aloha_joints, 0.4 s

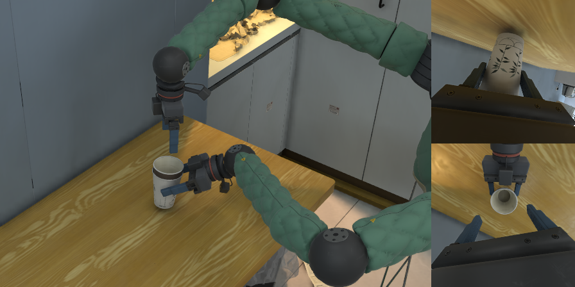R joints 108 38 -104 92 -77 86 -128, 852 -176 978, 0 0 -100, 0 100 0, 98. L joints 84 17 -101 101 13 -69 93, 857 -173 831, 88 -23 -41, 26 97 0, 70. Torso joints 539. Camera 1120 1300 1985, -21 -80 -56, -97 22 5
[1.463, 0.291, -1.758, 1.771, 0.224, -1.199, 1.622, 0.64, 1.882, 0.655, -1.821, 1.598, -1.338, 1.502, -2.237, 0.89, 0.539]

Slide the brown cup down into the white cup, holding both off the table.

[1.459, 0.287, -1.771, 1.765, 0.214, -1.195, 1.635, 1.00, 1.927, 0.685, -1.801, 1.636, -1.309, 1.549, -2.225, 0.89, 0.538]
